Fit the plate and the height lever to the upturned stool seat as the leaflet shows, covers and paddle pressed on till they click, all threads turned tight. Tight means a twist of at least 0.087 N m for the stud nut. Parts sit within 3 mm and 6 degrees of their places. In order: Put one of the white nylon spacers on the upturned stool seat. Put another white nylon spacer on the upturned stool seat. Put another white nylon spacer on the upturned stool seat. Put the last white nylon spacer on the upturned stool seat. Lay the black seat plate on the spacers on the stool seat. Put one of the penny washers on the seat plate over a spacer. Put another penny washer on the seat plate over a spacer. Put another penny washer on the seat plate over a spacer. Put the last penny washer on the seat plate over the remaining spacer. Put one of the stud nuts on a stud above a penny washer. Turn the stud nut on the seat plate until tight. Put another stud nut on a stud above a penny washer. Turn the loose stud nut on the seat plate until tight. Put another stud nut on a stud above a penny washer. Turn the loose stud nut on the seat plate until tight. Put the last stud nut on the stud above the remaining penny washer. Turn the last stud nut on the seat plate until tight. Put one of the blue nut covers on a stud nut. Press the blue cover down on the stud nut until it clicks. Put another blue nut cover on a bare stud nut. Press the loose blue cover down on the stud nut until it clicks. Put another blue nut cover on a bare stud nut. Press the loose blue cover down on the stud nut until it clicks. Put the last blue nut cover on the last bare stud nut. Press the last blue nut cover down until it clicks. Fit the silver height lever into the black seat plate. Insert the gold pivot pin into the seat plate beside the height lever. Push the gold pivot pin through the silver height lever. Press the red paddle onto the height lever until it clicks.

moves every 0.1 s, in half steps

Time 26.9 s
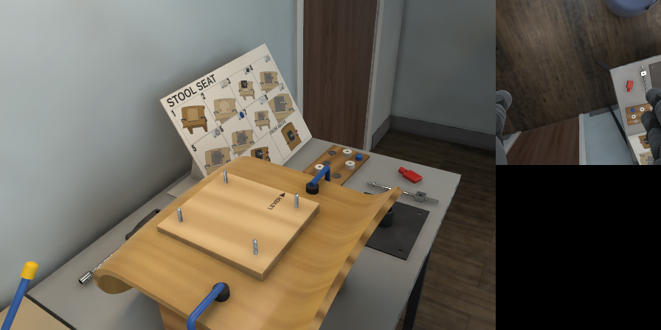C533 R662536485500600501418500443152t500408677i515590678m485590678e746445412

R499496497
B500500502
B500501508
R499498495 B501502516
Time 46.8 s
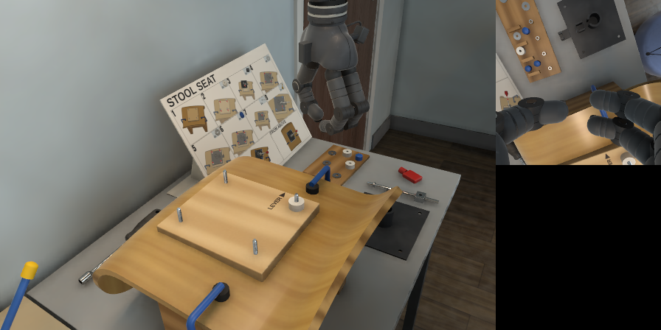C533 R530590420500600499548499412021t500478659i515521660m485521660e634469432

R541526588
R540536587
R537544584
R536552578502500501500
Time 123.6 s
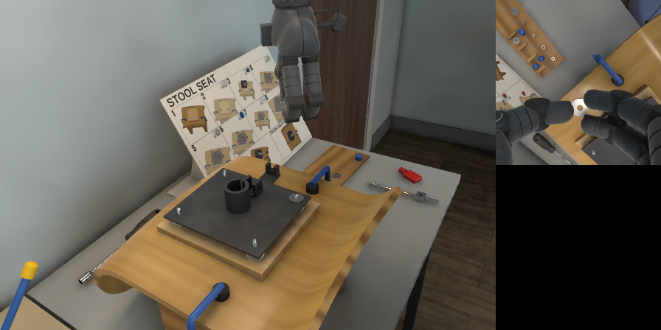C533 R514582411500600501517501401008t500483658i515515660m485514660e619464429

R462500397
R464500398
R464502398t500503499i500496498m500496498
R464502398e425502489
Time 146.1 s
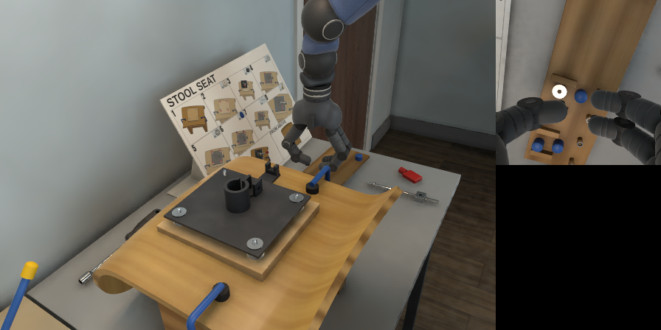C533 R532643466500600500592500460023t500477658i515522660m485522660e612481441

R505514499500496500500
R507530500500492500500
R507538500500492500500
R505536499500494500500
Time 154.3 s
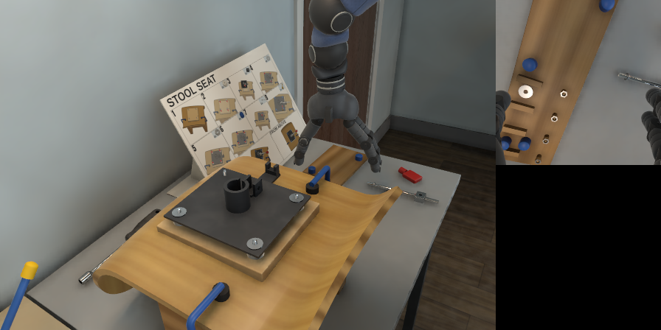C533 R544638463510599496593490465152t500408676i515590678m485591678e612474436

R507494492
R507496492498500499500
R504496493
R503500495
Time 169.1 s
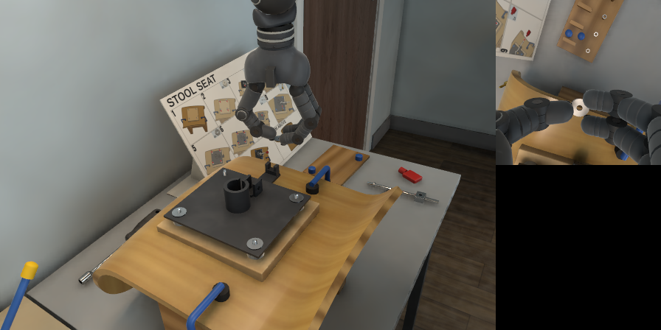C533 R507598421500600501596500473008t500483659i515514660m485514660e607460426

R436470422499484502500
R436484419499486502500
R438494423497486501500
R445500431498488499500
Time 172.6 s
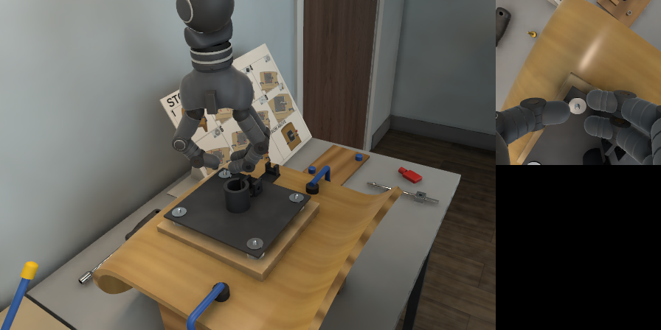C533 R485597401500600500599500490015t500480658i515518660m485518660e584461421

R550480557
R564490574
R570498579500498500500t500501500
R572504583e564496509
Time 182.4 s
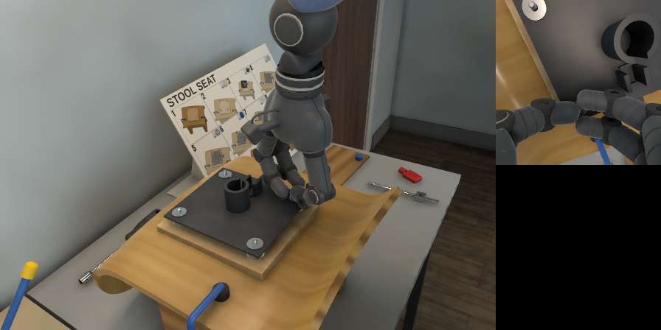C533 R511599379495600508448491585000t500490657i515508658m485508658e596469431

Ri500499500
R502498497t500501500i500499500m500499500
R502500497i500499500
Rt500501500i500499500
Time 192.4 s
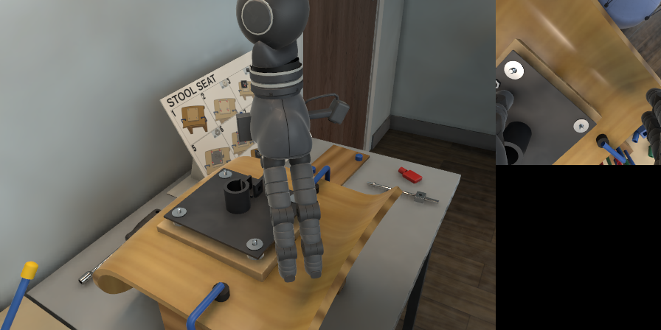C533 R506594359502599489513489401152t500410678i515591678m485591678e588481437

R498498480t500501500
R497496485t500501500
R500498488t500500499
R503498495t500499500
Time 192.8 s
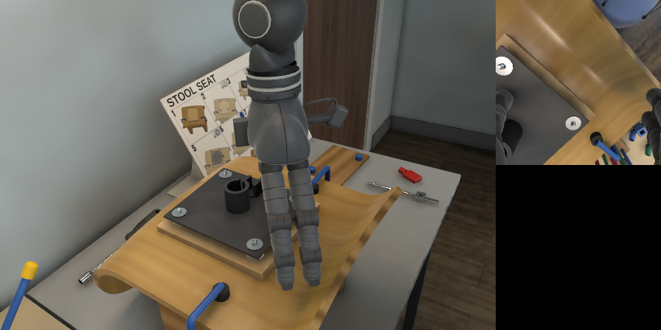C533 R506594356502599488513488402152t500409677i515591678m485591678e585481436

R504492498t500499500
R503486499
R501478498
R501470498
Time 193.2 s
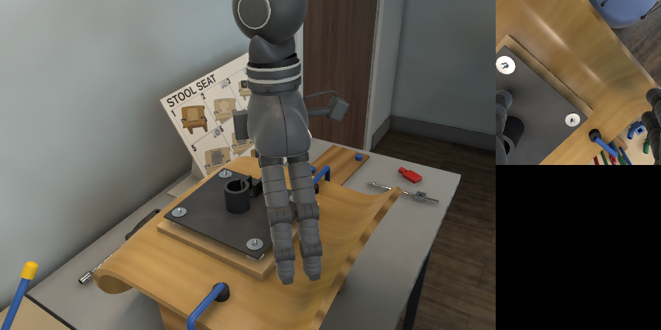C533 R506591356502599488513488402152t500409677i515591678m485591678e586480436

R502462497
R504460498e516478488
R503472499e511484493
Rt500499500e503498499
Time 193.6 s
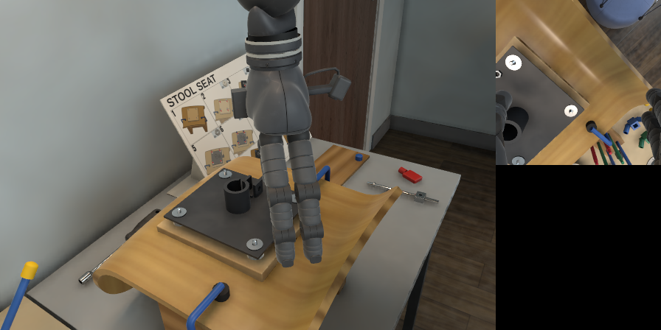C533 R506585356501599488513488402152t500408677i515591678m485591678e589476434

hold
hold
hold
hold
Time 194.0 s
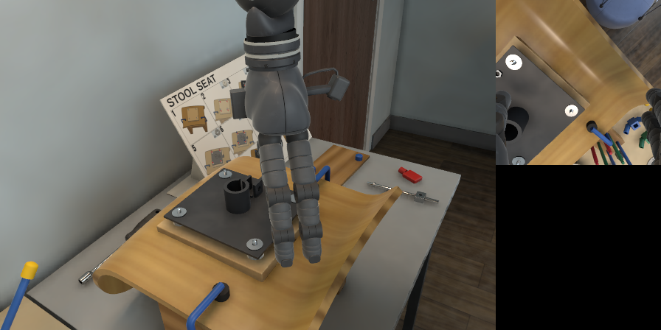C533 R506585356502599488513487402152t500407677i515591678m485591678e589476434

hold
hold
R503500511t500509500i500492500m500491501
R502504524t500513500i500488500m500487501
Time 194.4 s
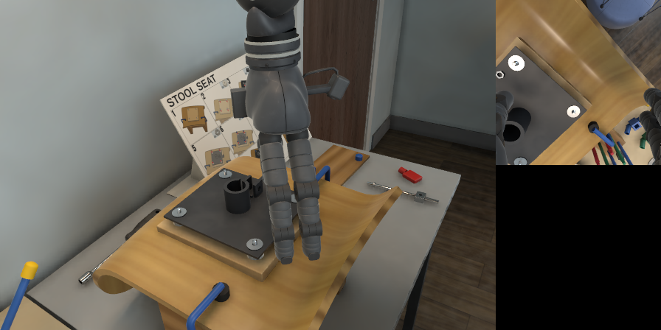C533 R506585358502599488513487402149t500413678i515585679m485585679e590476434

R501502522502502501500t500510499i500490499m500489500
R502500513502504501500t500508499i500490499m500490499
R503498506503506499500t500507499i500489499m500490499
R503500506503508499500t500507500i500488500m500489500
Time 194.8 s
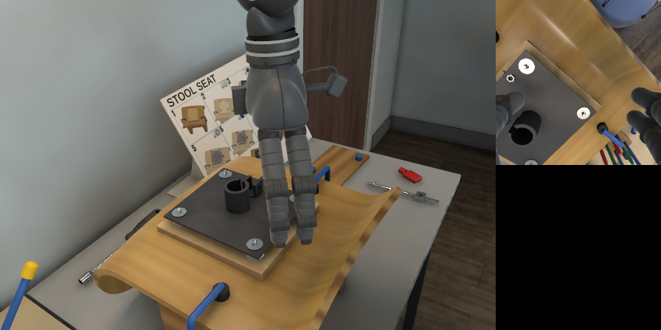C533 R506586361501599489510488401123t500425677i515570678m485570678e592477435

R503500506502508501500t500506500i500488500m500489500
R503500506502506501500t500507500i500487500m500488500
R503498506502506501500t500508500i500488500m500489500
R501498505502506501500t500508500i500488500m500488500
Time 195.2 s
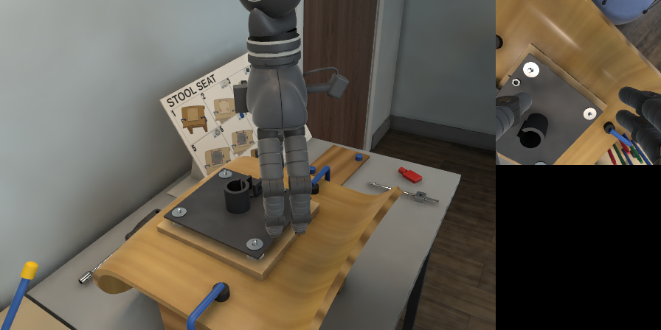C533 R506587363500599489504489401100t500434677i515555678m485557678e592477436

R503498506502506501500t500509500i500488498m500488500
R502498508503508499500t500509500i500488493m500488495
R502500508503508499500t500509500i500488488m500488489
R501500505502506501500t500509500i500488485m500487483
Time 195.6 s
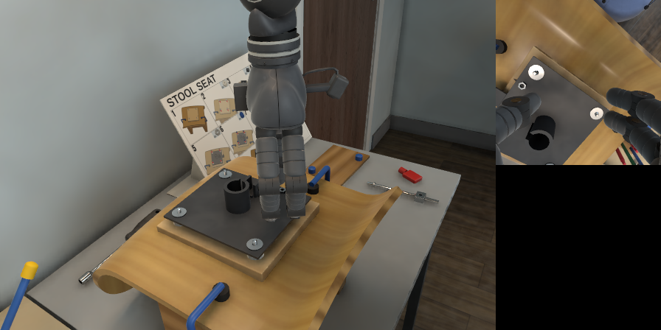C533 R506587365500600491500491400075t500443677i515541671m485542673e593477436

R503500506502506501500t500510498i500489489m500489487
R504498509502508501500t500511491i500491494m500490493
R502498508503508499500t500512486i500498498m500498498
R503500506503508499500t500512485i500497500m500496500
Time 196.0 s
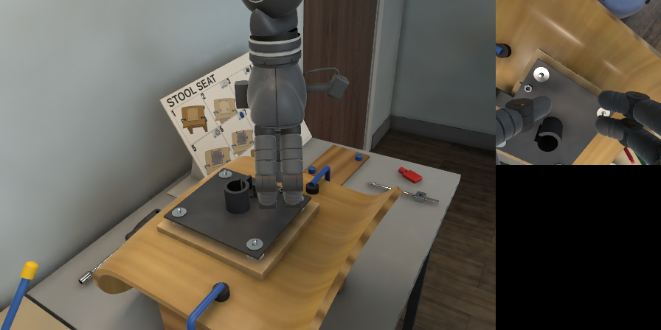C533 R506587367500600492494492401047t500460666i515530660m485530660e594477436

R503500506503508499500t500511490m500498500
R502500508502510501500t500508495
R502498508502510501500t500498504i500499500m500499500
R502498508502508501500t500496504i500497499m500497499
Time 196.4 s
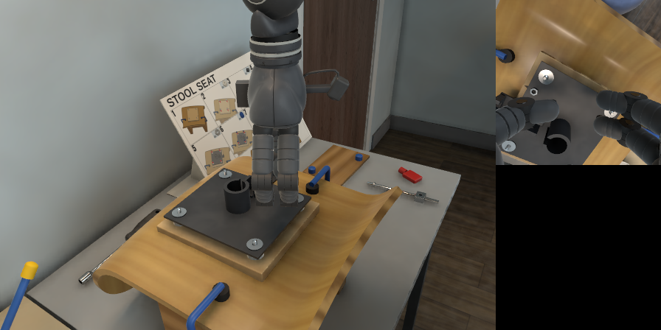C533 R506588369499600493488493401037t500468660i515528660m485528660e595478436

R502498508503508499500t500500499i500499500m500499500
R503500506503508499500
R501500505502508501500i500501500m500501500
R502500508502508501500t500502499
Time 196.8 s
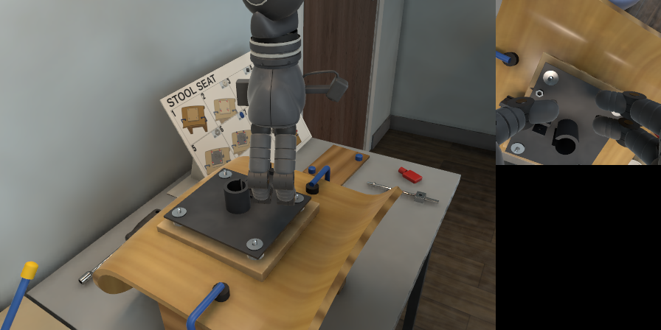C533 R506588371499600495482495402036t500468659i515527660m485527660e595478436

R502498508503508499500t500503500e503490495
R503498506503508499500e504476486
R503498506503508499500e507474483
R503498506502510501500e508478486
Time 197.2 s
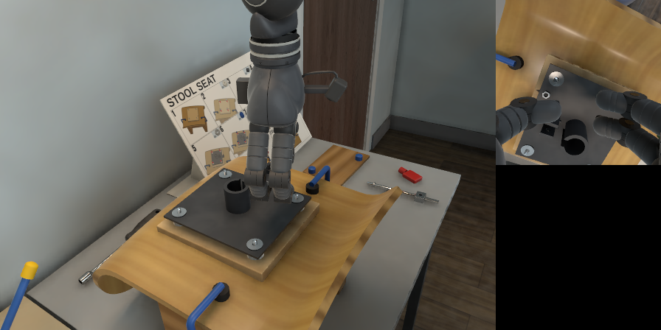C533 R506589373499600496475496403034t500471659i515527660m485527660e596473434

R502500508502508501500
R502500508502508501500
R502500508501508498500
R502498508503508499500
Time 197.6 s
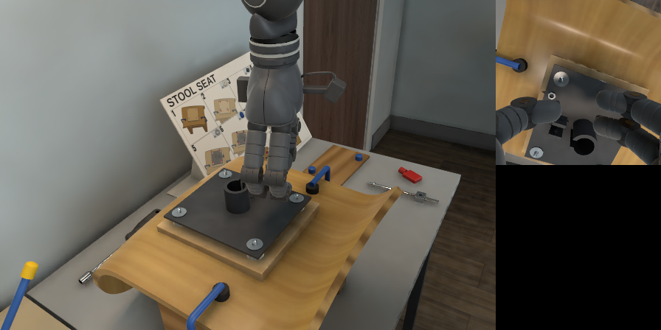C533 R506589376500600497469497405034t500471659i515527660m485527660e596471432

R503498506503508499500
R503500506502508501500
R502500508502508501500
R502500508503508499500
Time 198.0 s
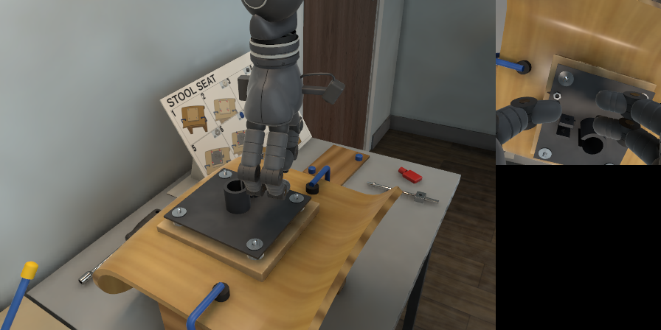C533 R506590378499600499463499407034t500471659i515527660m485527660e597471433

R501500505503508499500
R502500504502506501500
R502500504500504500500
R503500502
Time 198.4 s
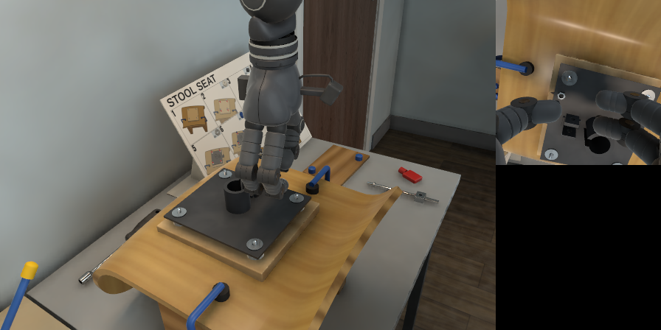C533 R506591379500600500459499409034t500471659i515527660m485527660e596472433

R502502501500502500500
R502502501
R503500502502502501500
R503500502
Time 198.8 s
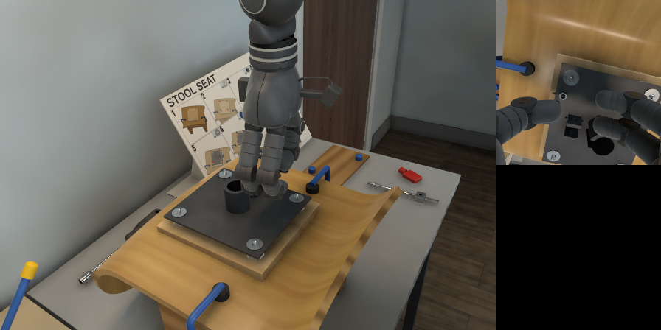C533 R506592380499600500458500409034t500471659i515527660m485527660e596472433

R502500501501502498500
R502502501
R502502501500502500500
R502502501
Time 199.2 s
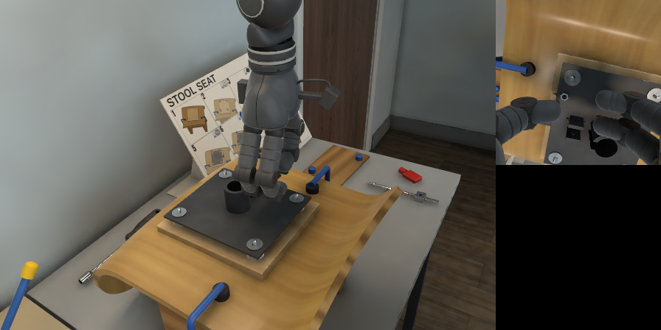C533 R505593380500600500457500410034t500471659i515527660m485527660e596472433

R504500500502502501500
R504500500
hold
hold
hold
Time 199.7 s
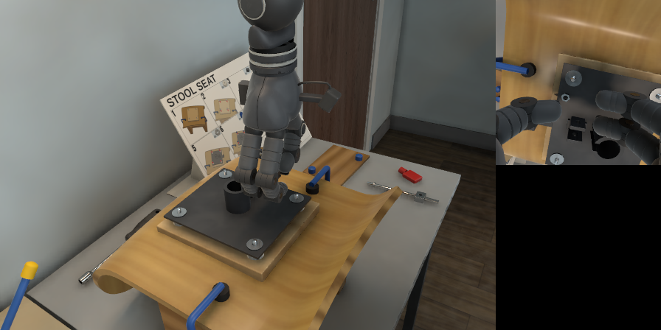C533 R506593381500600501456501410034t500471659i515527660m485527660e595472433

R502516501
R502532504498502499500
R502536504
R502526501
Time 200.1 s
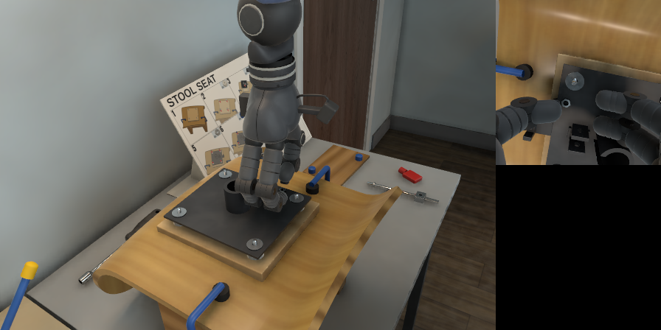C533 R506599381501600500455500410034t500471659i515527660m485527660e593476435

R504512498
hold
hold
hold
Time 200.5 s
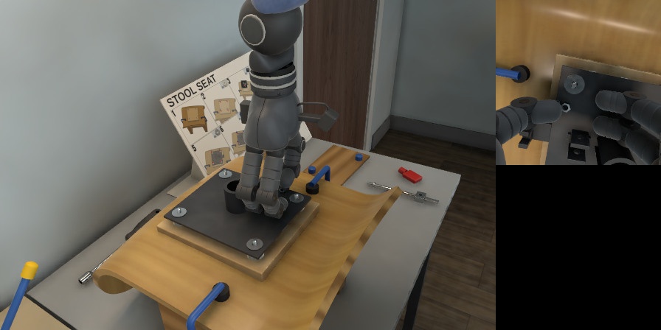C533 R506601381501600500455500410034t500471659i515527660m485527660e593477436

hold
R501496498t500508500i500492500m500492500
R500496496t500501499i500499500m500499500
R501496494t500502499i500498500m500498500
R500496493t500503498i500498499m500498499
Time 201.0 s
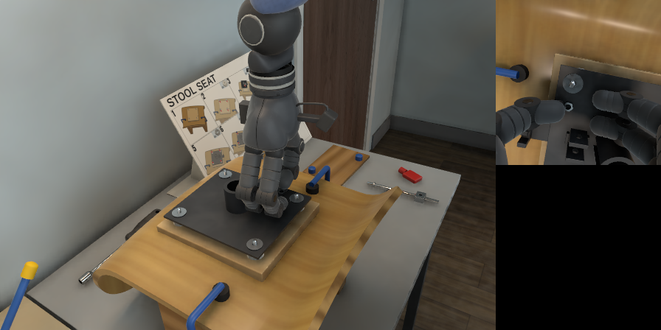C533 R505601381501600500455500410028t500474658i515524660m485524660e592477435

R499496490499500502500t500503500i500495500m500495500
R497496489t500503501
R497496489t500503501i500496501m500496501
R498498487i500496500m500496500
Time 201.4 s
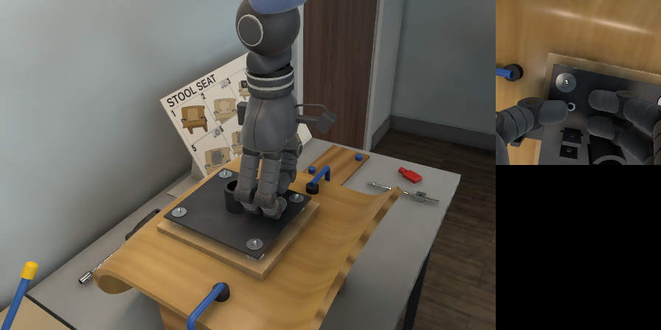C533 R504600379500600500455500410019t500478658i515519660m485519660e591477435

R498498487t500503500i500497500m500497500
R497498489t500499500i500499500m500499500
R497496489t500502499i500498499m500498499
R499496490t500500499i500499500m500499500
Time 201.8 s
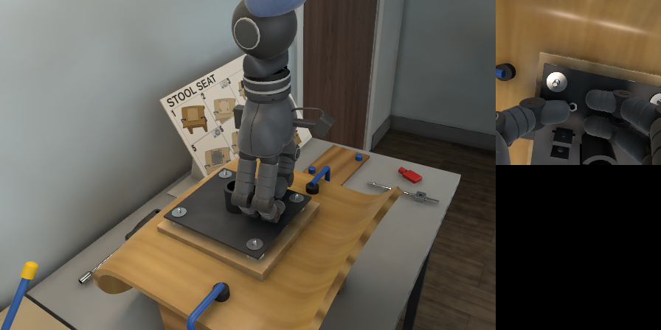C533 R503601377500600500455500410015t500479658i515517660m485517660e589477435

Rt500502499i500498499m500498499e496498495
R502498497t500502501i500500501m500500501
Rt500501500i500499500m500499500
R502496497t500501501i500501501m500501501
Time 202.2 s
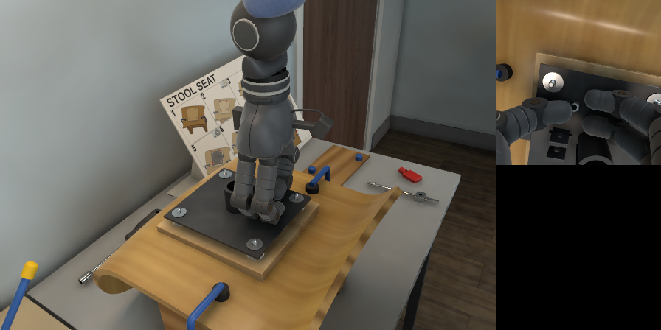C533 R503601376500600500455500410012t500482658i515516660m485516660e588477434

Ri500501500m500501500
hold
hold
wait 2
R505498503500496500500
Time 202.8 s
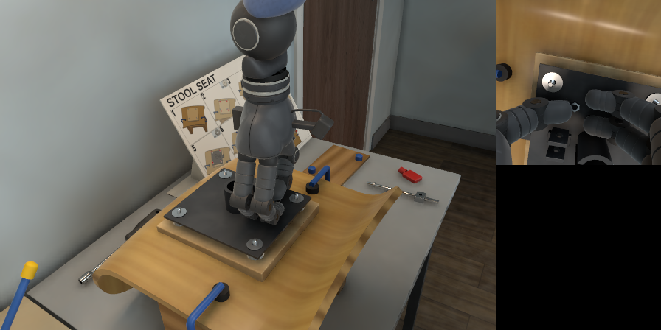C533 R503601376500600500455500410012t500482659i515517660m485517660e588477434

R509498505500492500500
R511496502500488500500
R511496497500486500500
R509498496500488500500
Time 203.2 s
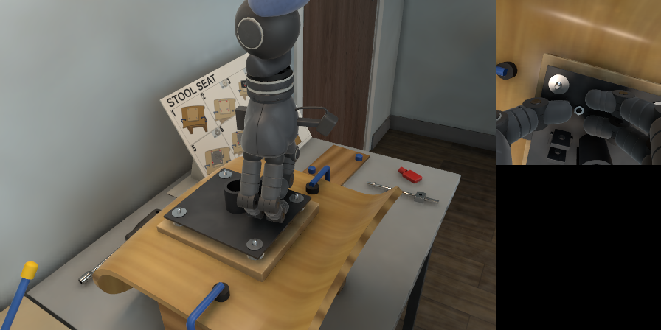C533 R505601377500600499463499407012t500482659i515517660m485517660e590476434

R507498495500490500500
hold
R504496498
hold
hold
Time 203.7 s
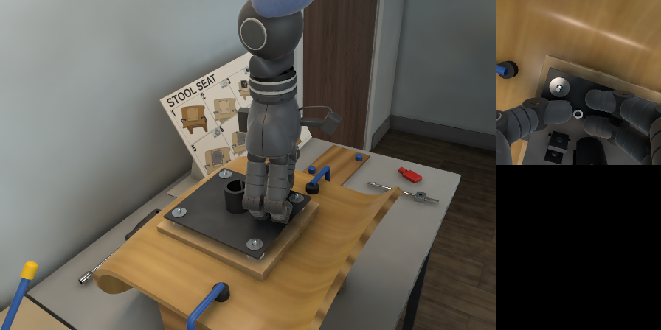C533 R505601376500600499467499406012t500482659i515517660m485517660e590476434

Rt500505500i500495500m500495500
hold
Rt500505500i500495500m500495500
Rt500504500i500495500m500495500
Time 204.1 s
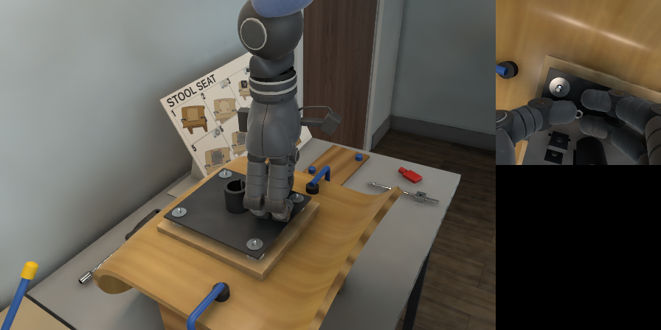C533 R505601376500600499467499406003t500487659i515512660m485512660e590476434

Rt500499500i500495500m500499500
Rt500500499i500500499
R503498499t500502498i500500499m500498498
Rt500503498i500500499m500497498
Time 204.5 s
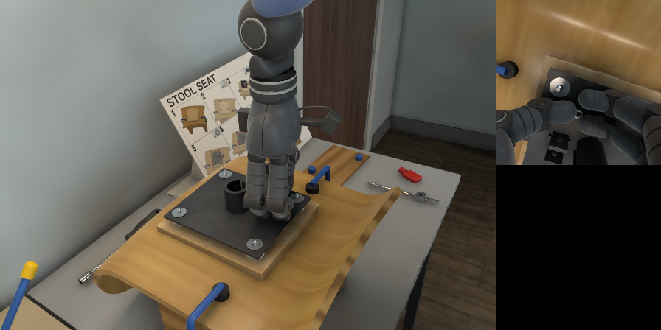C533 R505601376500600499467499406001t500487659i515509659m485512660e590476434

R503490499
R503478499t500503498i500498499m500496498
R504470498502488501500
R505472499502470501500
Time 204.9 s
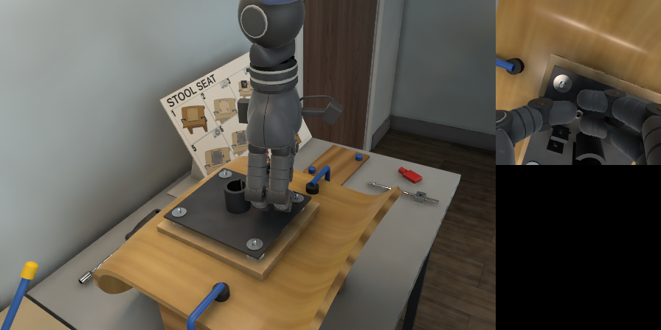C533 R506597377500600500470500405001t500487658i515508659m485512660e592474433

R506478501500452500500
R505484503498442499500
R504486500498440499500
R503486499500438500500
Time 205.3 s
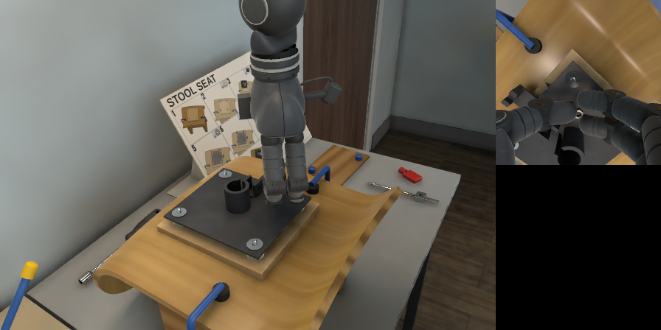C533 R506594377500600499510499400000t500487658i515508658m485512660e594471432

R504486500500438500500e507482488
R506486501500440500500
R506484501500440500500
R506486501500438500500
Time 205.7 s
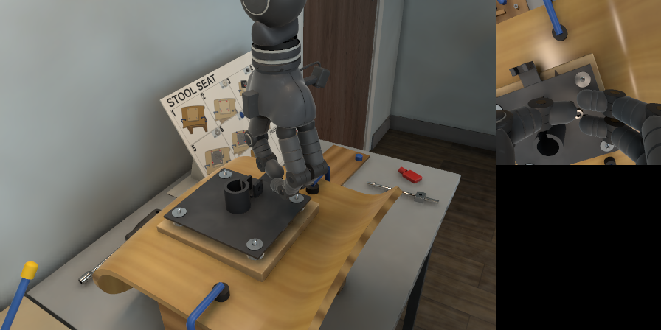C533 R507591377501600500553500415000t500487658i515508658m485512660e596467429

R506486501500438500500
R506486501500438500500
R506486501500440500500
R506486501500440500500
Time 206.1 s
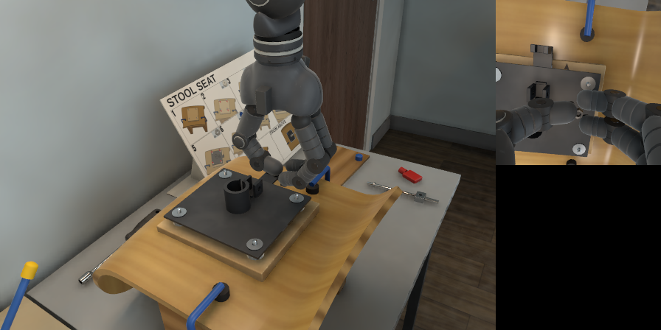C533 R508589378501600500588500452000t500487658i515508658m485512660e598464427

R506486501500438500500e512486491
R508486502500438500500e512486491
R508488502500438500500e512490495
R508490502497438501500e512492495
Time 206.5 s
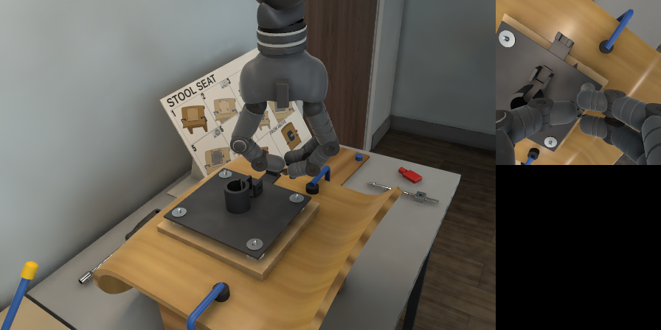C533 R509587379500600501600500492000t500487658i515508658m485512660e601461425

R509492505498438499500
R512494507500440500500
R511500504500438500500
R510504503500438500500
